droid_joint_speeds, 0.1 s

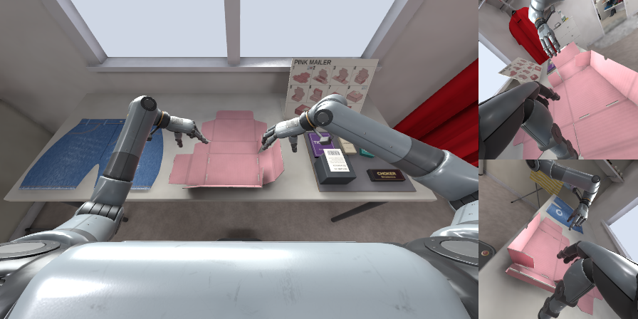R joints 29 67 -38 120 89 -59 -34, 487 -158 162, 0 0 -100, 19 98 0, 96, tips 17 -12 122, 29 105 124, 6 107 125, -18 106 121. L joints 19 30 -6 95 74 -88 -59, 547 200 116, 1 -15 -99, -17 97 -15, 69, tips 17 12 122, 29 -102 125, 6 -44 75, -13 -40 67. Torso joints 668. Base. Camera 118 -1 667, 52 0 -85, 0 -100 0

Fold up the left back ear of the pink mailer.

[0.33, -0.57, -0.41, -0.10, -0.59, -0.02, 0.53, 0.03, 0.000, 0.000, 0.000, -0.001, -0.016, 0.008, 0.000, 0.000, 0.000, 0.000, -0.013, 0.000, 0.07, -0.02, -0.04, -0.18, -0.01, 0.05, -0.09, 0.32, 0.000, -0.015, 0.006, -0.001, 0.010, 0.007, 0.000, 0.000, 0.000, 0.000, 0.000, 0.000, 0.000, 0.000, 0.000, 0.00]
